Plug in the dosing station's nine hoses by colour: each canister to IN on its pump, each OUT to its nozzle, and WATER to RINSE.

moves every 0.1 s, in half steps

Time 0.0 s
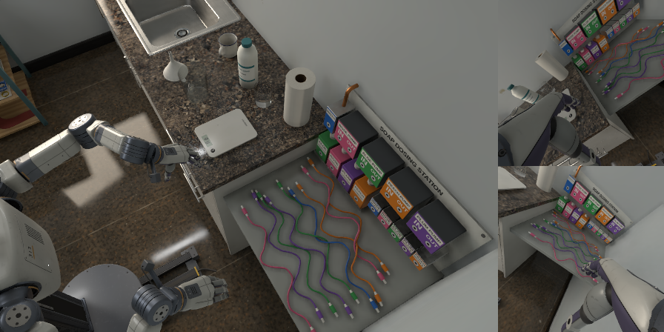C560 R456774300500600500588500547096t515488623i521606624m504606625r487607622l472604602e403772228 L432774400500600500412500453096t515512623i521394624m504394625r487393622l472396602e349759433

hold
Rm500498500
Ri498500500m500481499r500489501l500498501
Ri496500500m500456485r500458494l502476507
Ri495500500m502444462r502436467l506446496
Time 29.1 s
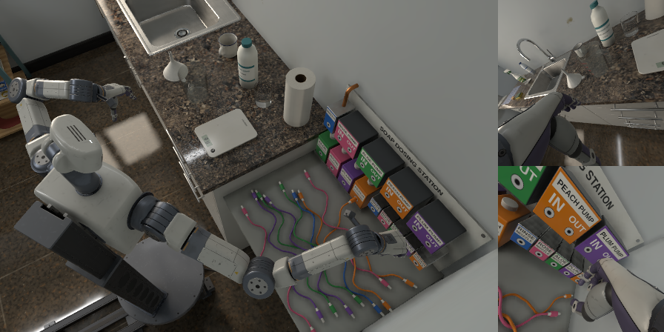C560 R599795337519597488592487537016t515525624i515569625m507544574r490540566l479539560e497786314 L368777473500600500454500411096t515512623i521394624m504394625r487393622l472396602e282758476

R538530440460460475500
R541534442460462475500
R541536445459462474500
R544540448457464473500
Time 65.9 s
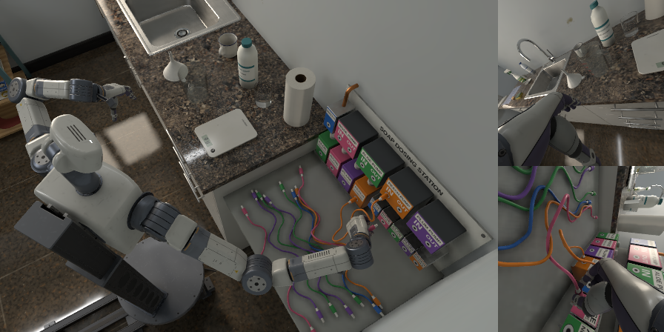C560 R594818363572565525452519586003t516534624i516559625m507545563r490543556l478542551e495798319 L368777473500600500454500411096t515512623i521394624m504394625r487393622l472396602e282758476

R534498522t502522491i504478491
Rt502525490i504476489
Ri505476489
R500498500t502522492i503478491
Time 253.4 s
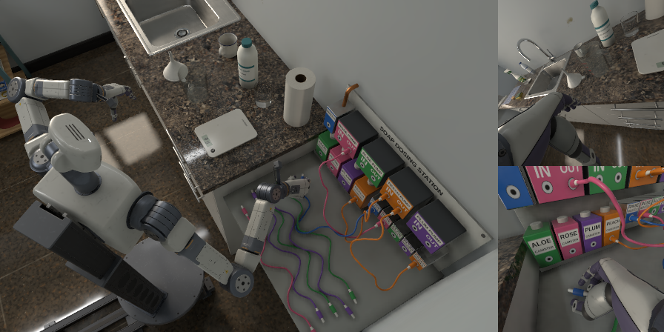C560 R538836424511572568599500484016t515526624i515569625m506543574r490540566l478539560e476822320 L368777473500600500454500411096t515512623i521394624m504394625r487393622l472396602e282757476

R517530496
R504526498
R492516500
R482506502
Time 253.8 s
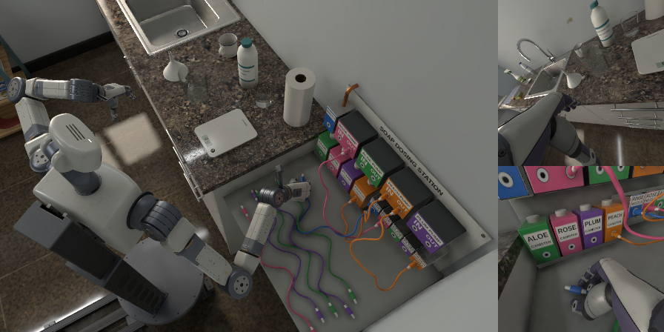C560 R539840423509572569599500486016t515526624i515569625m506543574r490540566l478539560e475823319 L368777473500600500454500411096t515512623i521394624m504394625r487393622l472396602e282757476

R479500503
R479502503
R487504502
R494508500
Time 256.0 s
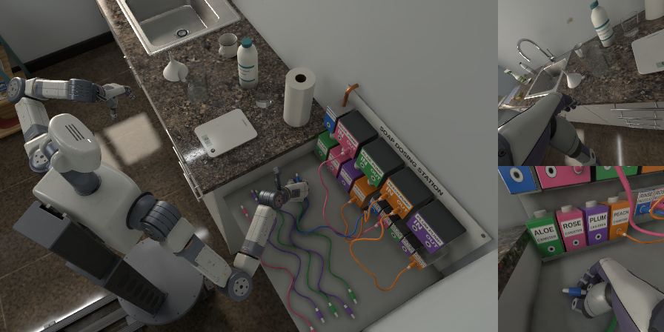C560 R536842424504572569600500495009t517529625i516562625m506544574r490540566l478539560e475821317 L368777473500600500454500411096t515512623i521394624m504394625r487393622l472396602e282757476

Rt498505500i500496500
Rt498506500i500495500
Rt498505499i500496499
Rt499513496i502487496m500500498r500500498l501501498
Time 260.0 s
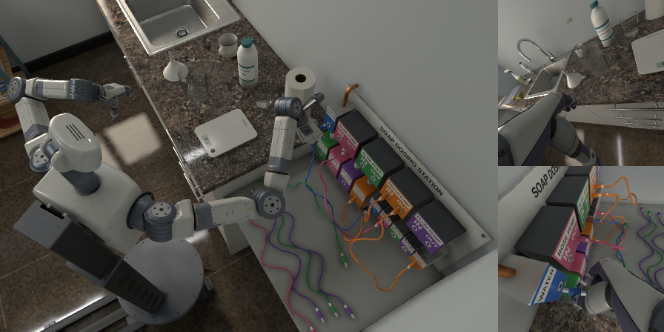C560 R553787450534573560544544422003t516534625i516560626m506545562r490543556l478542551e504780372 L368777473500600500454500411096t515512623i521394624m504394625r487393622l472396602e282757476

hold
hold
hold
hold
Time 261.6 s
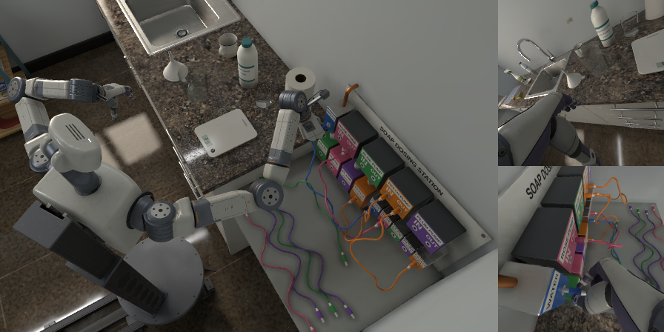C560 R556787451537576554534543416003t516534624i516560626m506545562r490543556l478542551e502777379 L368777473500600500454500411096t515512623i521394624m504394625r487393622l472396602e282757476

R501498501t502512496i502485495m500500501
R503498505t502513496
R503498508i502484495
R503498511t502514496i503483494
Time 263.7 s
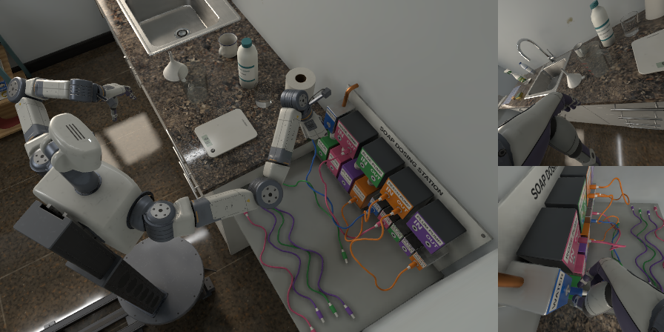C560 R557787452536575555535543417007t515532624i515565626m506545563r490542556l478542551e502777380 L368777473500600500454500411096t515512623i521394624m504394625r487393622l472396602e282757476

R481508491503486494500t500496500i500501499m500499504r500498506l501498505e511514461
R482508490503486494500m500499507r500499504l500499503
R490504493503490497500i500498500m500499506r500500503l500500502
R496502499m500501504r500500502l500500502
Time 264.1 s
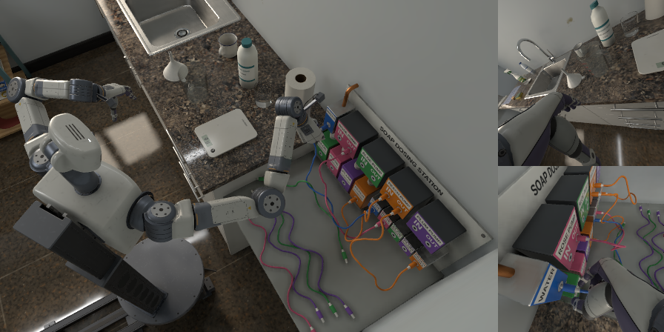C560 R554788451534573559544543421011t515529624i515566626m507544570r490540561l478539555e504780373 L368777473500600500454500411096t515512623i521394624m504394625r487393622l472396602e282757476

Rm500500502r500500502
Rm500500502r500500502
Rr500500502l500500502
Rr500500502
Rm500500501r500500502
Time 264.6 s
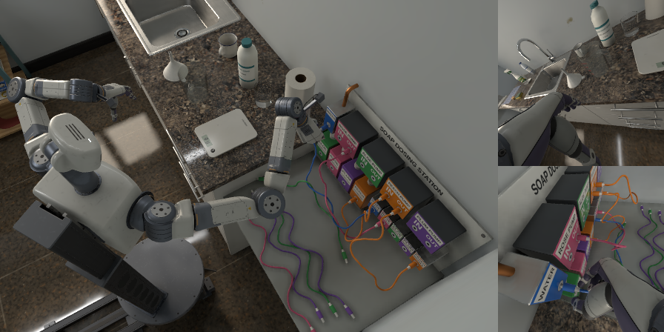C560 R553789451534573559544544422011t515528624i515565626m507544573r490540565l478539558e504780373 L368777473500600500454500411096t515512623i521394624m504394625r487393622l472396602e282757476

R501500499t501504501i501494500l501500501
R501500496r500500501
Rt501505500i501493500
Rt500506500i501493500
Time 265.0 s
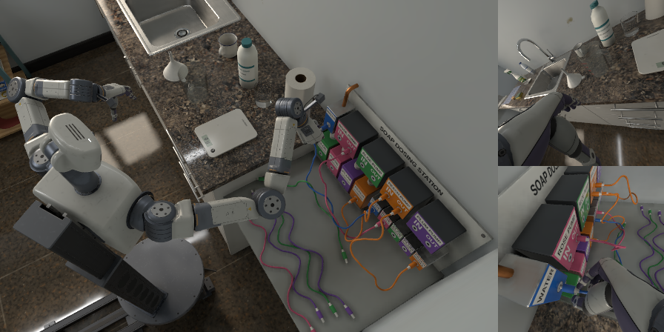C560 R554789450534573559544544422004t515533625i516559626m507544574r490540566l479539559e504780372 L368777473500600500454500411096t515512623i521394624m504394625r487393622l472396602e282757476

R501500499t500506500i501494500
Rt500505500i500499499
Rt500506500i500500499
Rt500506498i501492498
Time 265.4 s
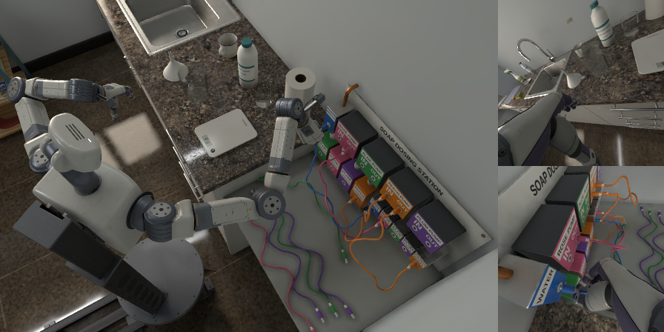C560 R554788450534573559544544422000t515538625i516558626m507544574r490540566l479539559e504780372 L368777473500600500454500411096t515512623i521394624m504394625r487393622l472396602e282757476

R501500501t501511496i502484496m500500498r500500498l500500498
Rt502517493i504477492m500500497r500500497
R503500505t502518493i504478492m500500497l501500497
R506498508m500500497r500500497
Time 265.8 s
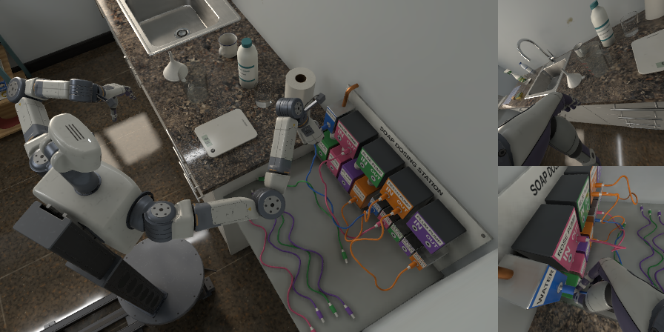C560 R554789450534573559544544421000t515538625i516555626m507544571r490540563l479539557e504780372 L368777473500600500454500411096t515512623i521394624m504394625r487393622l472396602e282757476

R511498512m500500497r500500497l501501498
R512498513t503518493i504478491m500500497l500500498
R514498515m500500497r500500497l500500498
R517496517
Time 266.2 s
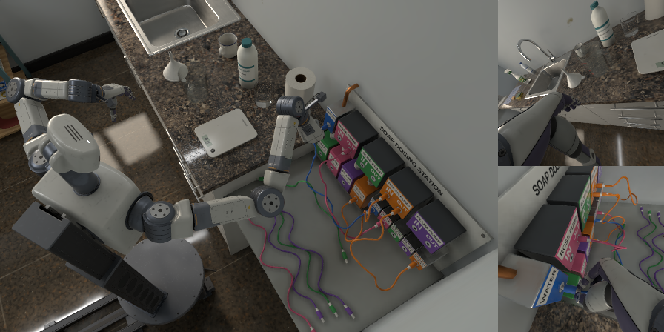C560 R554788451533574559543543421000t512540624i516557627m507544568r490540560l479539555e503779374 L367777472500600500454500411096t515512623i521394624m504394625r487393622l472396602e282757476

R518496519m500500497r500501497l500501498
R518498519
R518500519m500500497r500501498l500501498
hold
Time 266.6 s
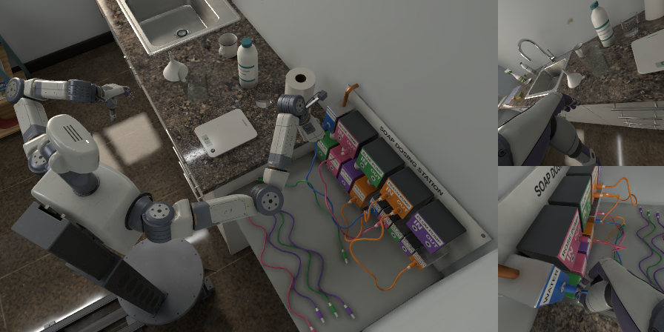C560 R555788451533574558543543421000t512541623i515559627m507544564r490541557l479540552e503778375 L367777472500600500454500411096t515512623i521394624m504394625r487393622l472396602e282757476

Rm500501498r499501499l500501499
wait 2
R521500521r500501499l500501499
R523500526
hold
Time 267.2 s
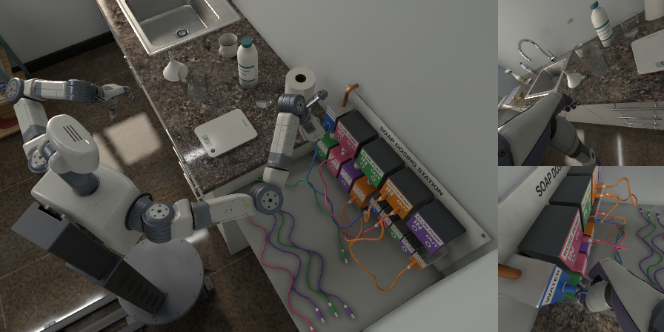C560 R556787452533574558543543421000t512541623i515559627m507545563r490542556l478542551e503778377 L367777472500600500454500411096t515512623i521394624m504394625r487393622l472396602e282757476

hold
R519502517504498496500
hold
hold
R510504507
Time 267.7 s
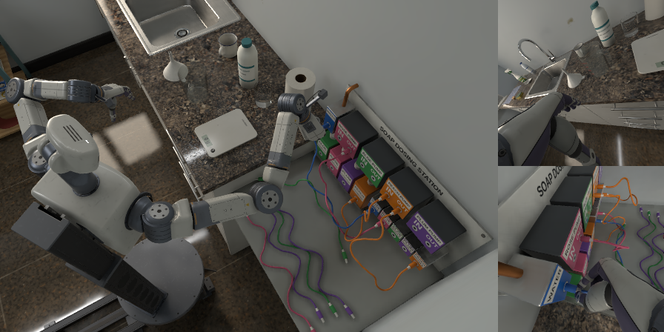C560 R555787452534574558543543420000t512541623i515559627m507545563r490542556l478542551e503778377 L367777472500600500454500411096t515512623i521394624m504394625r487393622l472396602e282757476

R503506497
R498506493
R495504493
R497502495
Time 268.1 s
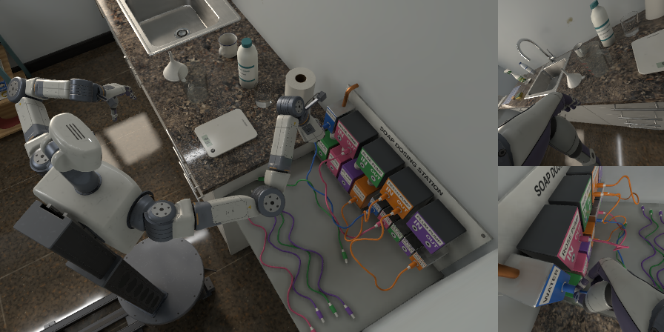C560 R555788452534573560544544421000t515539624i517556627m507545563r490542556l478542551e503779374 L368777473500600500454500411096t515512623i521394624m504394625r487393622l472396602e282757476

Rt502515495i503479492r500501500
Rt501517494i503477491
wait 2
Rt501515494i501480492m500500501l500499501
Rt500504498i500492496m500499505r500498504l501498503
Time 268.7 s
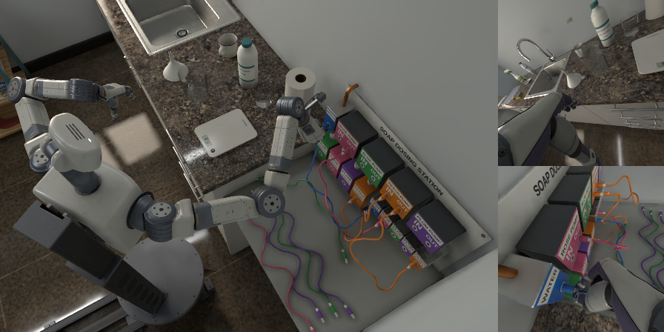C560 R555788451534573560544544422000t516538624i518556627m507545563r490543556l478542551e503780373 L368777473500600500454500411096t515512623i521394624m504394625r487393622l472396602e282757476

Rt499491500i498507499m500498508r500497508l501498506
Rt499487500i498513499m500500506r500498506
Rt499487500i498514499m499500506l500499503
Rt499492500i498509499m499500505r500500502l500500502
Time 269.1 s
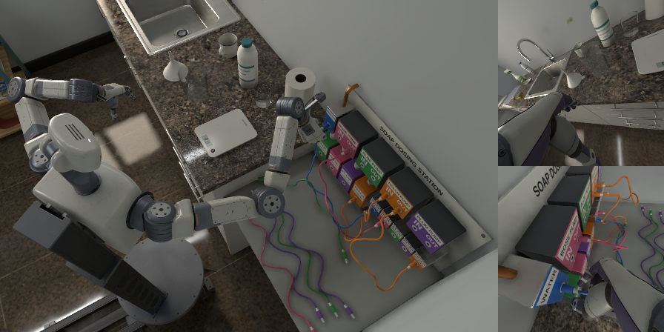C560 R555788451534573560544544422015t515526624i516568625m506544572r490540563l478540557e503780373 L368777473500600500454500411096t515512623i521394624m504394625r487393622l472396602e282757476

Rt500498500i499502500r500500502
Rr500500502l500500502
R491492492503498497500r500500502
R477476474510496495500
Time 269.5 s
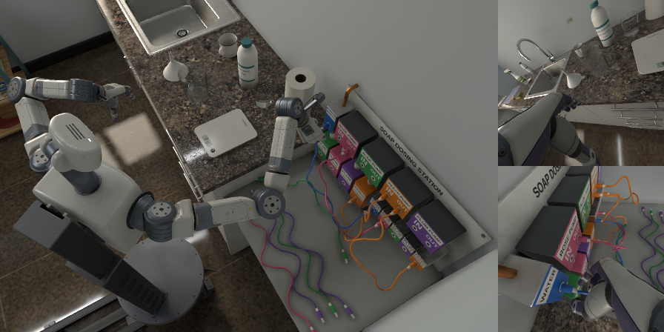C560 R554787450534572561545544422016t515525624i515569626m506543574r490540565l478539559e504780372 L368777473500600500454500411096t515512623i521394624m504394625r487393622l472396602e282757476

R461462460517486502500l501500501
R446456449522470512500e518500408
R436454446525456520500
R430454443525450523500
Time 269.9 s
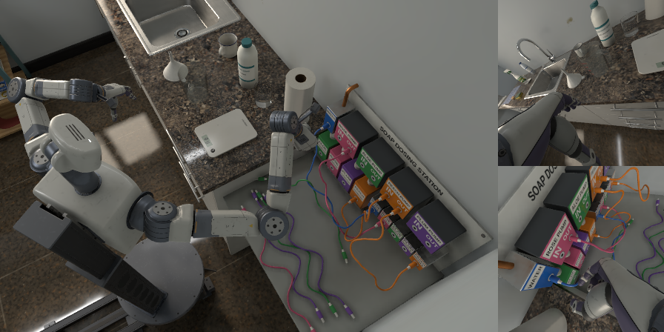C560 R542778441514563577556559442016t515525624i515569626m506543574r490540566l479539559e506780356 L368777473500600500454500411096t515512623i521394624m504394625r487393622l472396602e282757476

R430458446525446523500
R433464448524444518500
R448476453519444506500
R468498458509444490500
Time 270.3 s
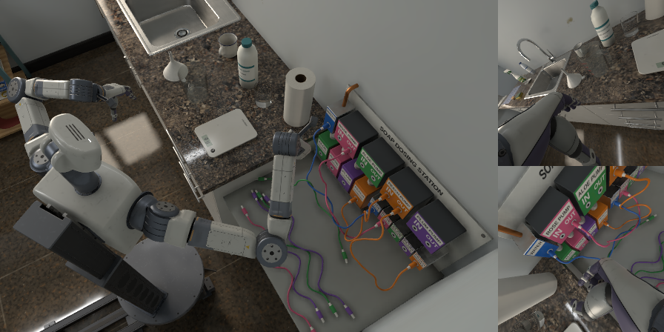C560 R528772431479551583567569474016t515525624i515569626m506543574r490540566l479539559e505778334 L368777473500600500454500411096t515512623i521394624m504394625r487393622l472396602e282757476

R482514466503446476500e483486417
R490522469501446469500e481514446
R491524471501446469500e481542470
R493524469501448469500
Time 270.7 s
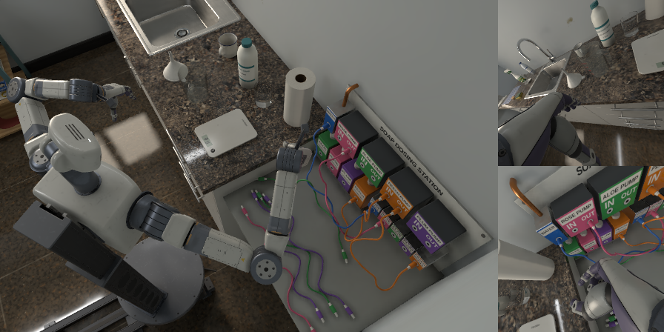C560 R525776425463556574583556499016t515525624i515569626m506543574r490540566l479539559e502780322 L368777473500600500454500411096t515512623i521394624m504394625r487393622l472396602e282757476

R490524469501448469500
R490526469500448467500
R482546478501450466500
R471578490503454460500
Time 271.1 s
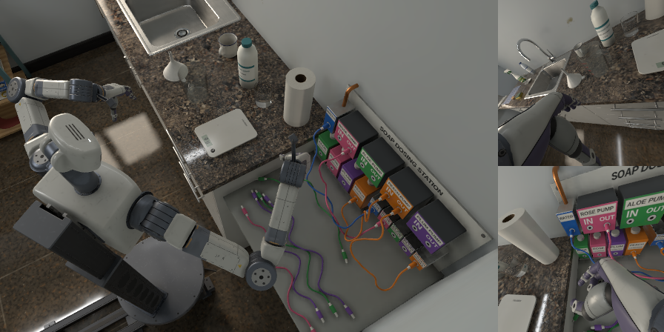C560 R522782419453566559588536531016t515525624i515569626m506543574r490540566l479539559e497792321 L368777473500600500454500411096t515512623i521394624m504394625r487393622l472396602e282757476

R462604501505458459500
R458614505505460456500
R461606505505464459500
R466590505504470466500
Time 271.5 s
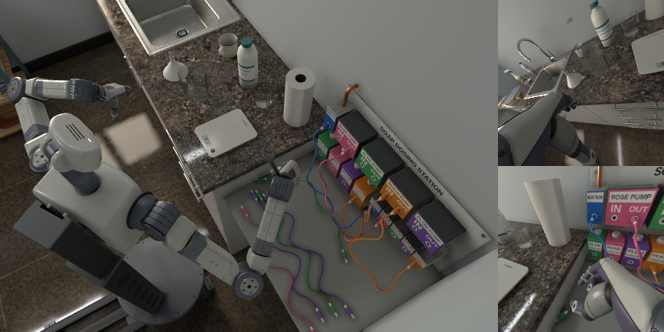C560 R514806419460579547581506558016t515525624i515569626m506543574r490540566l479539559e485810318 L368777473500600500454500411096t515512623i521394624m504394625r487393622l472396602e282757476

R478560504503480479500
R487530502501490490500
R497508500
hold
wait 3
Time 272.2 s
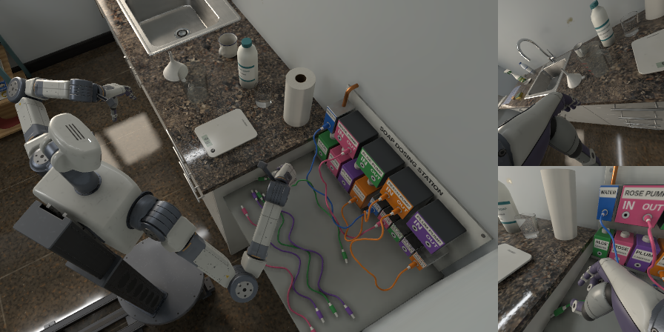C560 R512812419463581545577500563016t515525624i515569626m506543574r490540566l479539559e481815316 L368777473500600500454500411096t515512623i521394624m504394625r487393622l472396602e282757476

hold
R490510502498492496500
R479520505495484493500
R468528506492476491500
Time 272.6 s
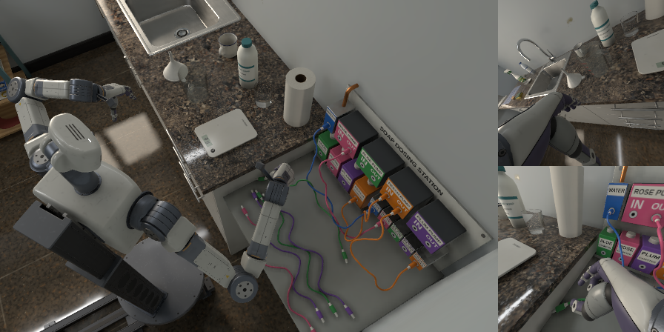C560 R510814419462583542574499567016t515525624i515569626m506543574r490540566l479539559e481815316 L368777473500600500454500411096t515512623i521394624m504394625r487393622l472396602e282757476

R465530506491472489500
R462532506489470488500
R462534506489470488500
R465538509491472486500
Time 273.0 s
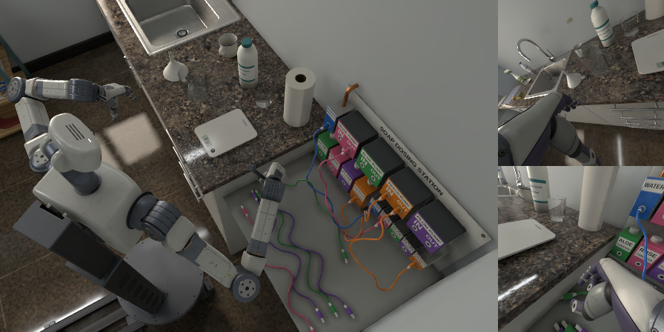C560 R502822421463589526557499582016t515525624i515569626m506543574r490540566l479539559e482813315 L368777473500600500454500411096t515512623i521394624m504394625r487393622l472396602e282757476

R469544510492474488500
R482550514494484492500
R496548513497492497500
R500534508
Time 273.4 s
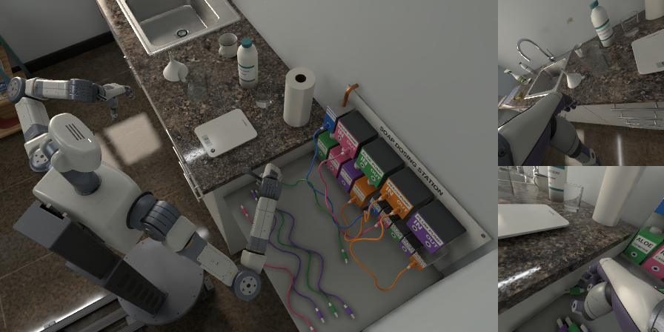C560 R499832423464591519548500588016t515525624i515569626m506543574r490540566l479539559e482813316 L368777473500600500454500411096t515512623i521394624m504394625r487393622l472396602e282757476

hold
hold
hold
hold
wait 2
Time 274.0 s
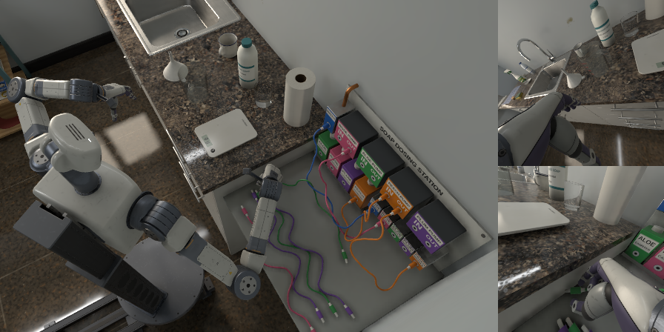C560 R499832423464591519548500588016t515525624i515569626m506543574r490540566l479539559e482814317 L368777473500600500454500411096t515512623i521394624m504394625r487393622l472396602e282757476

R506514508500502500500
R512528516499504499500
R512534516
R508530512
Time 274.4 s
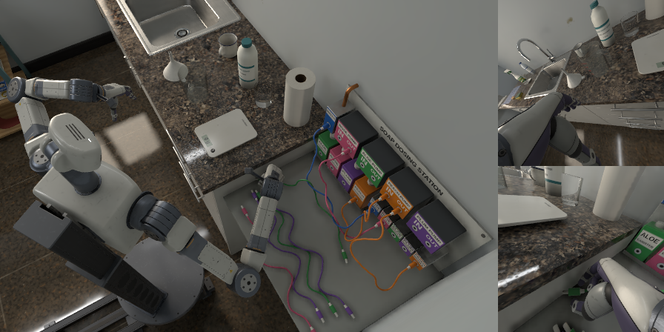C560 R501837426465592519549500587016t515525624i515569626m506543574r490540566l479539559e482815319 L368777473500600500454500411096t515512623i521394624m504394625r487393622l472396602e282757476

R503522505
R500512500500498500500
R503504497500488500500
R508502494500478500500
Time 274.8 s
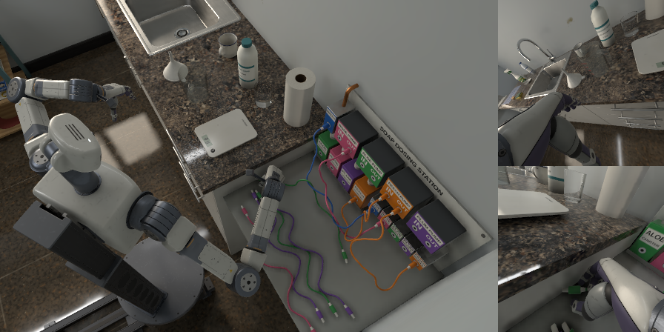C560 R501840425464592517544500590016t515525624i515569626m506543574r490540566l479539559e482816319 L368777473500600500454500411096t515512623i521394624m504394625r487393622l472396602e282757476

R511500494500474500500
R509500492500472500500
R508498491500472500500
R507498493500474500500
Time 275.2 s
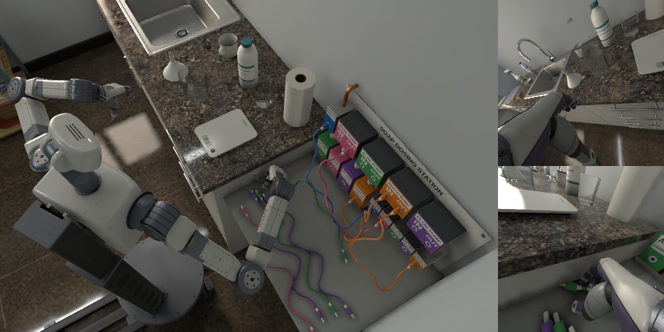C560 R503840424461592510526500596016t515525624i515569626m506543574r490540566l479539559e485813321 L368777473500600500454500411096t515512623i521394624m504394625r487393622l472396602e282757476

R505500494500482500500
R504502498
R500502500
hold
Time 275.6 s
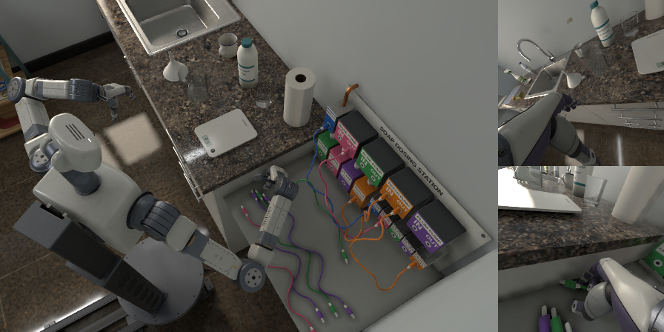C560 R503840423461592508521500598016t515525624i515569626m506543574r490540566l479539559e486812322 L368777473500600500454500411096t515512623i521394624m504394625r487393622l472396602e282757476

hold
hold
hold
hold
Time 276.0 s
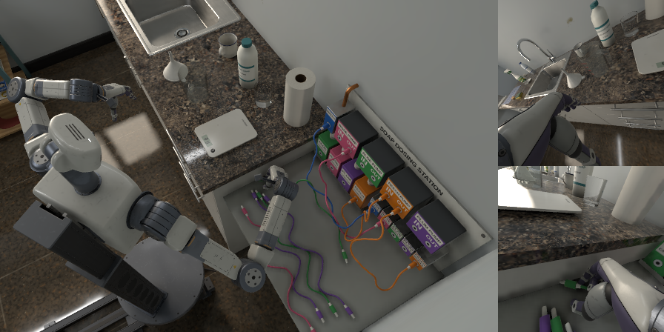C560 R503840423461592508521500598016t515525624i515569626m506543574r490540566l479539559e486812322 L368777473500600500454500411096t515512623i521394624m504394625r487393622l472396602e282757476

hold
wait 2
R496500504501502501500
R493500507
R491500510500502503500
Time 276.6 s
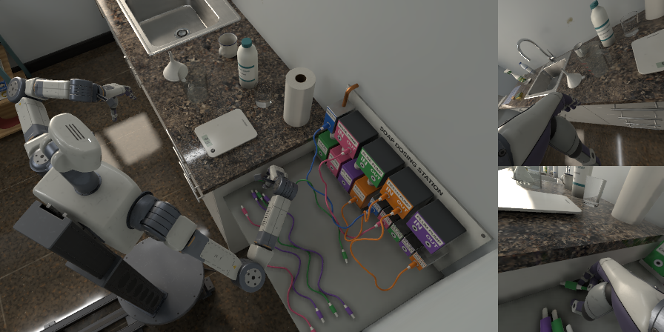C560 R503840424461591509522500598016t515525624i515569626m506543574r490540566l479539559e486812322 L368777473500600500454500411096t515512623i521394624m504394625r487393622l472396602e282757476

R491500510500502503500
R491500510502502504500
R492500509
R495500506
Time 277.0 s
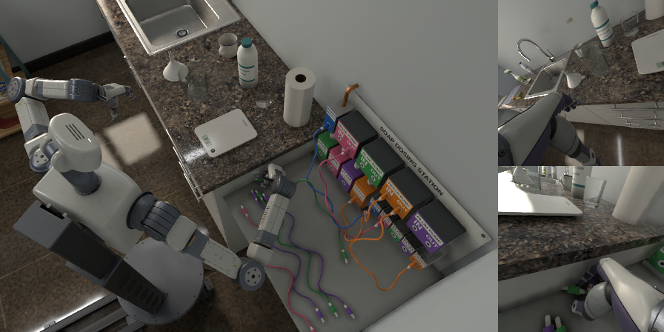C560 R501840426459590510523500597016t515525624i515569626m506543574r490540566l479539559e486813323 L368777473500600500454500411096t515512623i521394624m504394625r487393622l472396602e282757476

hold
hold
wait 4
Rt500505500i500494500
R499500501
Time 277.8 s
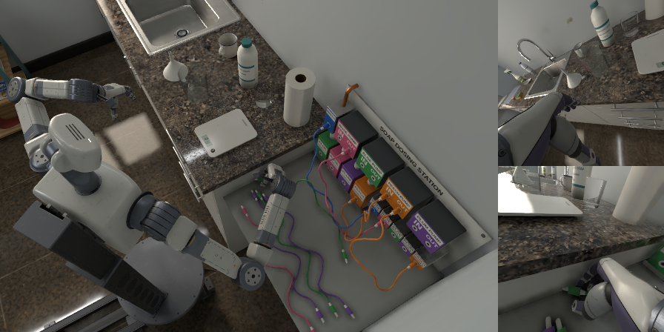C560 R501840426458590510523500597012t515527624i515566626m506543574r490540566l479539559e486814324 L368777473500600500454500411096t515512623i521394624m504394625r487393622l472396602e282757476

Ri500494500
Rt500504500i501494500
R500500500t500504500i501494500
Rt500504500i501494500
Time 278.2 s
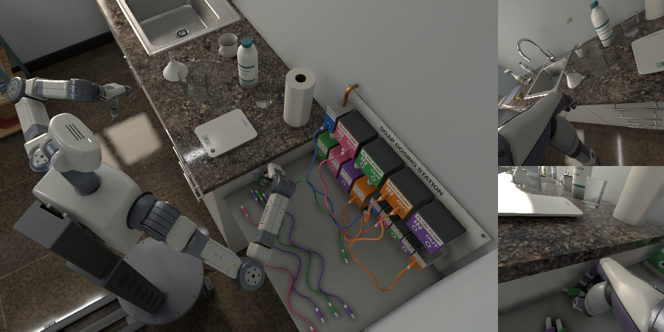C560 R500840426459590510523500597005t515531625i516560626m506544575r490540566l479539559e486814324 L368777473500600500454500411096t515512623i521394624m504394625r487393622l472396602e282757476

Rt500502499i500495498
Rt500510497i501489496m500500498r500500498l500500499
Rt502518494i503482493m501500497r500500497l500500497
R500496497t502521492i503482492
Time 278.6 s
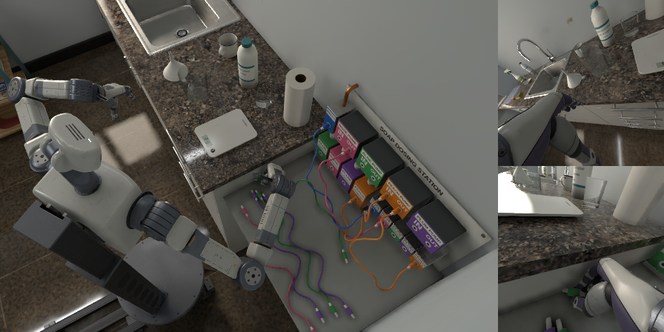C560 R500840426459590510523500597003t515532624i517557626m506544573r490540564l479540557e486814324 L368777473500600500454500411096t515512623i521394624m504394625r487393622l472396602e282757476

R496476483t502521493i503481492m500500497r500500497
R497450468499504504500m500500497r500500497l501501498
R508428458494514516500m500500497l501501498
R522420458487526529500m500500497r500500497l501501498
